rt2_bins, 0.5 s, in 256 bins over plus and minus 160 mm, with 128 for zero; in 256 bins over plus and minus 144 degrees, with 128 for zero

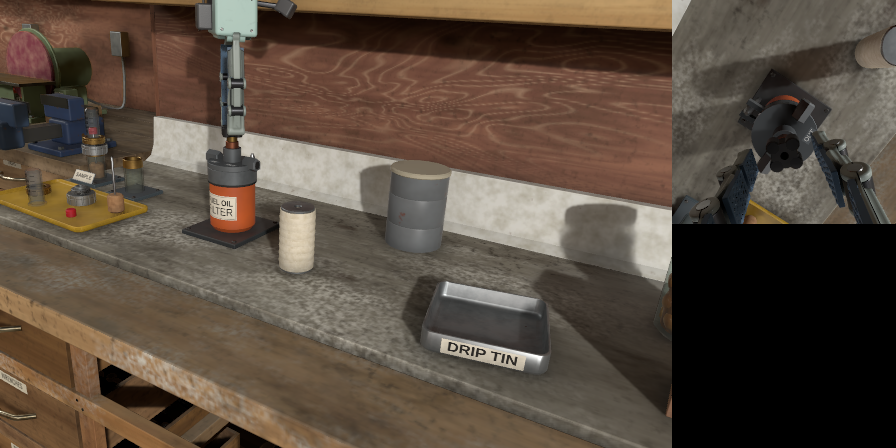R 559 348 191, 0 0 -100, -27 -96 0, 55. Base. Camera 197 -452 342, 55 76 -35, 82 -57 6

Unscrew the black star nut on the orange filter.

0 128 128 121 128 128 128 227 128 128 128
